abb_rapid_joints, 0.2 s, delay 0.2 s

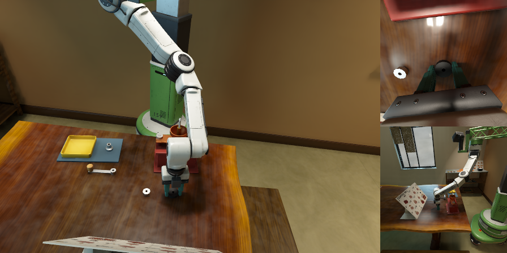R joints -93 60 99 48 -72 -64 0, 599 478 16, 1 0 -100, -63 78 0, 41. Torso joints 545. Base. Camera 1128 752 800, -72 -33 -61, -49 87 11
MoveAbsJ [-92.8,59.7,98.6,47.8,-71.5,-63.7,-0.3], vmax, fine, tool0;
g_MoveTo 40.6;
Set_torso [545.5];
Set_base [0.0,0.0,0.0];

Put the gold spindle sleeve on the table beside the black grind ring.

MoveAbsJ [-92.9,59.6,98.7,47.7,-71.5,-63.6,-0.3], vmax, fine, tool0;
g_MoveTo 55.6;
